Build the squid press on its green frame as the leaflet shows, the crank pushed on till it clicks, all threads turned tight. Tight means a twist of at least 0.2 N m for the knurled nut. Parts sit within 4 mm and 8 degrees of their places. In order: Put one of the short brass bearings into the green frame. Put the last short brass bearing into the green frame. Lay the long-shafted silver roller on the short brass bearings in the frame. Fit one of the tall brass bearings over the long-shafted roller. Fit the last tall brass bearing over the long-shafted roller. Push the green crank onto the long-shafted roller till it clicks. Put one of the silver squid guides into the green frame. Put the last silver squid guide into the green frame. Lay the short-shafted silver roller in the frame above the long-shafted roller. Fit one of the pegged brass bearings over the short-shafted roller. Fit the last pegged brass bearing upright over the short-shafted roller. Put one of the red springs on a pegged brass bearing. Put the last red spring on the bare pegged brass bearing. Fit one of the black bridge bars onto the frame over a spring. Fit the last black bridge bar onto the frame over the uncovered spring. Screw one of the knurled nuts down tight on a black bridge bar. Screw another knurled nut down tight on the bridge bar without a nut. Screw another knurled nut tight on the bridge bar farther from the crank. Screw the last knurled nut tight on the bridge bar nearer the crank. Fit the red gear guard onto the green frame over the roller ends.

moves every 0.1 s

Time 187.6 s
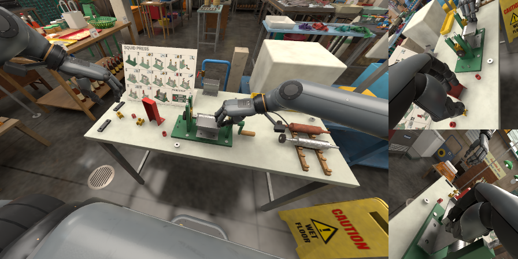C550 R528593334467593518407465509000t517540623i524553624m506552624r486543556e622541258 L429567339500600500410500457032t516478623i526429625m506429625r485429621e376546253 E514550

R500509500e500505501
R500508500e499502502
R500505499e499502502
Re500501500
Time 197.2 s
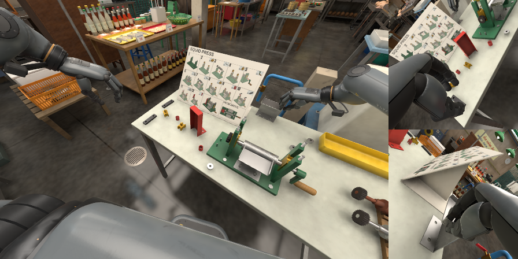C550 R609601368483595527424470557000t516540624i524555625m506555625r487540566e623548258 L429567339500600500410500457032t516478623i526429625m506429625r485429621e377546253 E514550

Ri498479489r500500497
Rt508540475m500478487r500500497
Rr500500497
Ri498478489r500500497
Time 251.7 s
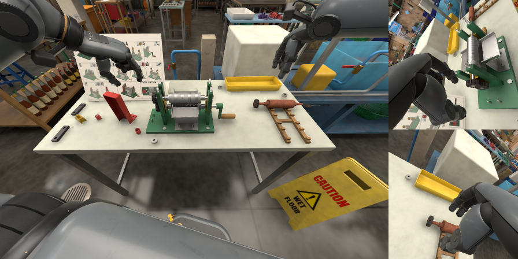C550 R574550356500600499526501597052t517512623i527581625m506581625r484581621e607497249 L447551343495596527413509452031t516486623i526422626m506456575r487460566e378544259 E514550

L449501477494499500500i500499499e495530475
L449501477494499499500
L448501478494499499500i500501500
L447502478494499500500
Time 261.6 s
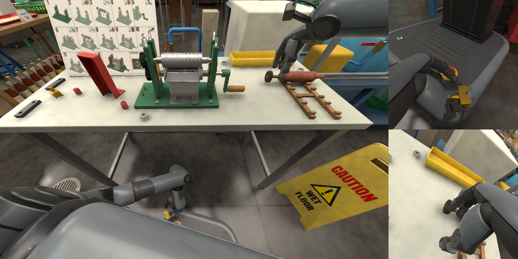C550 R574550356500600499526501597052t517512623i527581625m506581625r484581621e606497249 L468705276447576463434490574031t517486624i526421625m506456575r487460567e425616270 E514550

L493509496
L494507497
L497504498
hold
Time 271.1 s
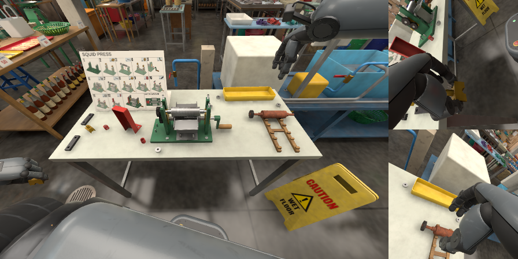C550 R574550356500600499526501597052t517512623i527581625m506581625r484581621e607497249 L362615290492598517408500460010t516472622i525436625m506455564r486457556e395579207 E514550

L504496506503501500500
L509493514507503500500
L514490523511505500500
L517488529514507499500
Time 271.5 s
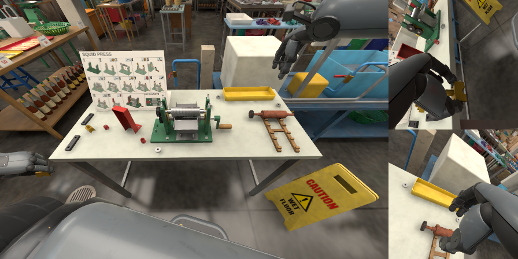C550 R574550356500600499526501597052t517512623i527581625m506581625r484581621e607497249 L366612298493595530406504466010t516472622i525436625m506455564r486457556e395582208 E514550

L519486533516508499500
L519485534517508499500
L520485535518508498500
L520486535518508498500e500514516
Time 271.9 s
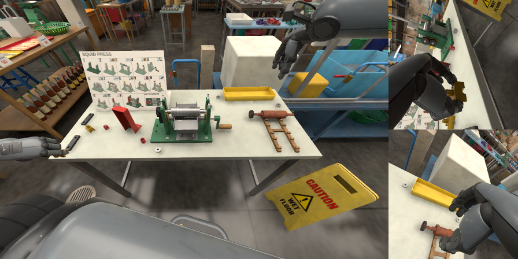C550 R574550356500600499526501597052t517512623i527581625m506581625r484581621e607497249 L373607311499587550403512477010t516472622i525436625m506455564r486457556e396589215 E514550

L520487534517508497500
L519488533517508497500
L517494530517508497500
L514504525516508497500
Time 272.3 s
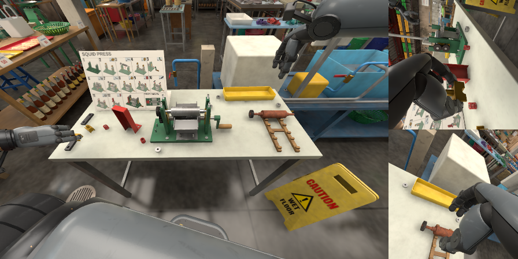C550 R574550356500600499526501597052t517512623i527581625m506581625r484581621e607497249 L383602328511569571402521496010t516472622i525436625m506455564r486457556e396595223 E514550

L511519521511505497500
L509531517505502498500
L506531510
L502523502
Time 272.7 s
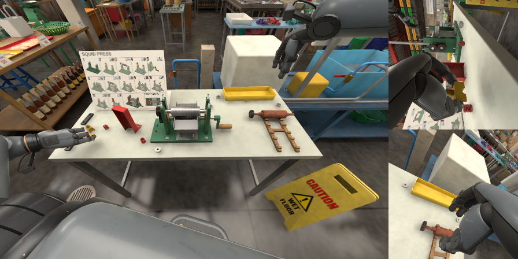C550 R574550356500600499526501597052t517512623i527581625m506581625r484581621e607497249 L386614334516563576403523501010t516472622i525436625m506455564r486457556e400601228 E514550

L500512499
hold
hold
hold
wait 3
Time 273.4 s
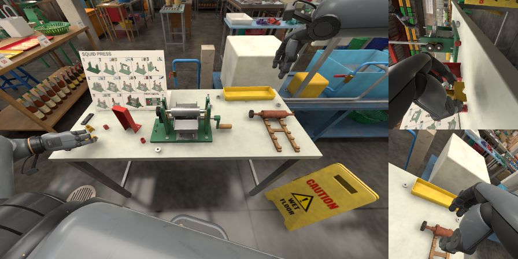C550 R574550356500600499526501597052t517512623i527581625m506581625r484581621e607497249 L386615334515563576403523501010t516472622i525436625m506455564r486457556e401602228 E514550

L500499499
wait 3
L501501500498501500500
L501504501495502501500
L501507502492502501500
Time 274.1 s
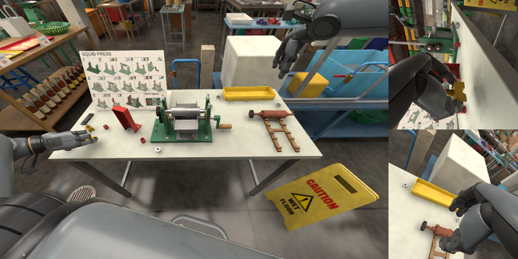C550 R574550356500600499526501597052t517512623i527581625m506581625r484581621e607497249 L386616334516565574403523501010t516472622i525436625m506455564r486457556e400601229 E514550

L501508502491502501500
L500507501493502501500
L500506500495502501500
L500506500e497496500
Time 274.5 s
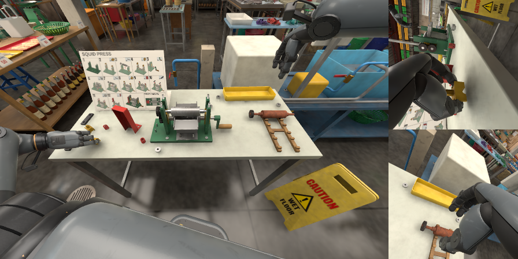C550 R574550356500600499526501597052t517512623i527581625m506581625r484581621e607497249 L386620334517574566402521502010t516472622i525436625m506455564r486457556e397599231 E514550

L501506500
Lt502482495
hold
hold
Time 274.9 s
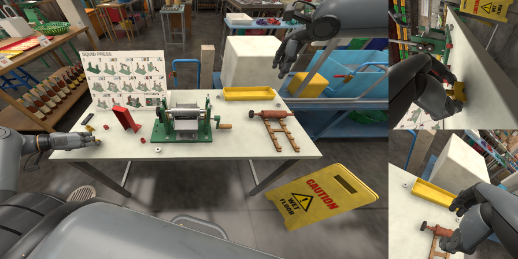C550 R574550356500600499526501597052t517512623i527581625m506581625r484581621e607497249 L387622334517574565402521502010t516472622i525436625m506455564r486457556e397599231 E514550

L499500500500499500500t502491498i499512496
L499499499t501500500i500501500
L499491496t501501500i500499500
L499482494t500501500i500498500
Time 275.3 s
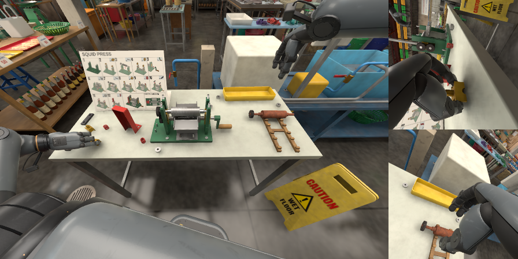C550 R574550356500600499526501597052t517512623i527581625m506581625r484581621e607497249 L386621334517574565402521501013t516474623i525434625m506455564r486457556e397599230 E514550

L499472493t500501500i500498500
L498466493t500502500i500498500
L499470495t501509500i501490500m500501504r500502504
L500479498i501491500m500500506r500503506
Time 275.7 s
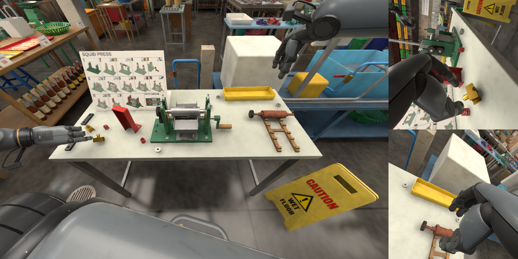C550 R574550356500600499526501597052t517512623i527581625m506581625r484581621e606497249 L386608331517574565402521501018t516477623i526430625m506455564r486457557e395596229 E514550

L500489500t501506501m500500506r500502507
Lm500500506r500501506
Lm500501505r500500504
hold
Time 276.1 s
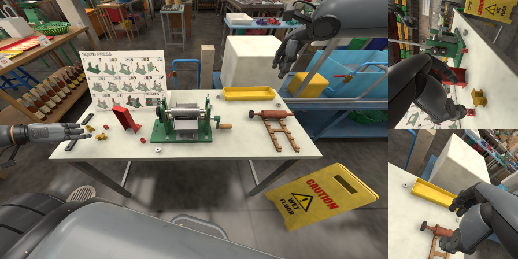C550 R574550356500600499526501597052t517512623i527581625m506581625r484581621e607497249 L386605331517574565402521501027t517484624i526424625m506456573r487460565e394595229 E514550

Lm500500502r500500501
Lt500501500r500500501
hold
L500501500
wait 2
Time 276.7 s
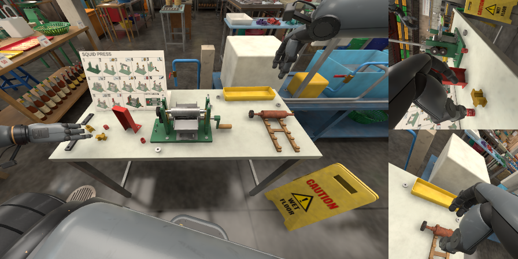C550 R574550356500600499526501597052t517512623i527581625m506581625r484581621e607497249 L386606331517574565402521501028t517484624i526424625m506456575r487460567e394595229 E514550

hold
B500500504
B500500515
B500500532
R498500501 L499500499 B500500549
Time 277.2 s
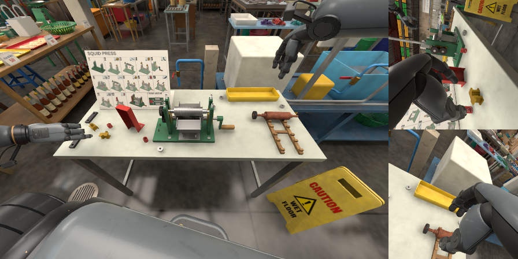C550 R574550356500600499526501597052t517512623i527581625m506581625r484581621e606497249 L385605331517574565402521501028t517484624i526424625m506456575r487460567e394595229 E514550

L498500499 B500500560
L498500499 B500500567
R499499500 B500500570
B500500570
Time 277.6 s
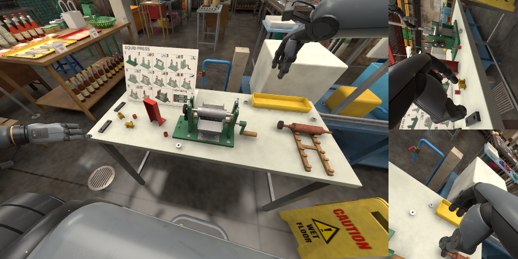C550 R573550356500600499526501597052t517512623i527581625m506581625r484581621e606497249 L385605331517574565402521501028t517484624i526424625m506456575r487460567e394595229 E514550

L500500500 B500500565
B500500555
R501500499 B500500542
B500500527
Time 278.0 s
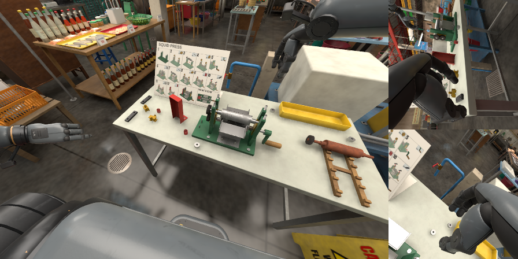C550 R573550356501600499526501597052t517512623i527581625m506581625r484581621e607497249 L385606331517574565402521501028t517484624i526424625m506456575r487460567e395595229 E514550

L502499500
R503500499 L502499501
hold
hold
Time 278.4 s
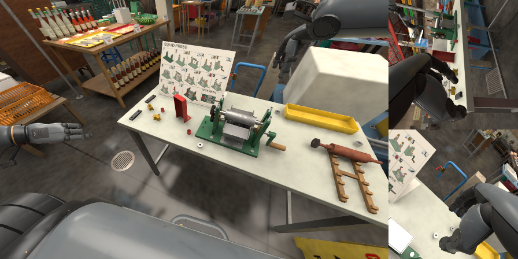C550 R574550356500600499526501597052t517512623i527581625m506581625r484581621e606497249 L385605331517574565402521501028t517484624i526424625m506456575r487460567e394595229 E514550

L500500500
R499500500
hold
hold
